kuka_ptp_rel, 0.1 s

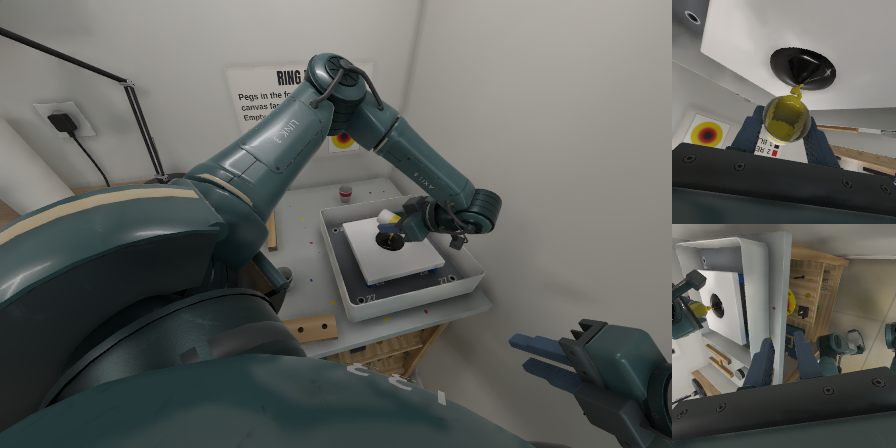R joints 37 28 -36 137 60 -98 86, 350 -41 156, 25 54 -80, -12 -81 -58, 26. L joints 108 23 -129 97 -98 104 165, 470 275 121, 4 77 -63, -99 -6 -13, 46. Torso joints 357. Base. Head 47 42. Camera 86 61 491, 51 54 -67, 73 -68 0

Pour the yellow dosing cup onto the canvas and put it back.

R: PTP_REL {A1 0.06, A2 -0.06, A3 -0.05, A4 -0.04, A5 -0.02, A6 -0.04, A7 0.03}
L: PTP_REL {A1 -0.40, A2 -1.31, A3 -0.58, A4 -0.58, A5 -0.24, A6 1.18, A7 0.24}
L: GRIP(43.2)
